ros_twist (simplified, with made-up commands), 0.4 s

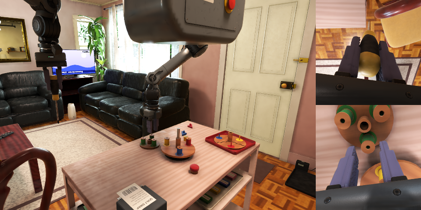R 407 -253 902, 0 1 -100, 0 -100 -1, 35. L 431 220 1203, 1 1 -100, 21 98 1, 27. Base. Camera -352 436 1330, 70 -67 -27, -69 -72 1

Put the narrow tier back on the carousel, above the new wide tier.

right_twist: {linear: {x: 0.028, y: 0.005, z: -0.020}, angular: {x: 0.00, y: -0.01, z: -0.02}}
right_gripper: {position: 0.035}
left_twist: {linear: {x: 0.000, y: 0.000, z: 0.000}, angular: {x: 0.00, y: 0.00, z: 0.00}}
left_gripper: {position: 0.018}
cmd_vel: {linear: {x: 0.000, y: 0.000}, angular: {z: 0.000}}
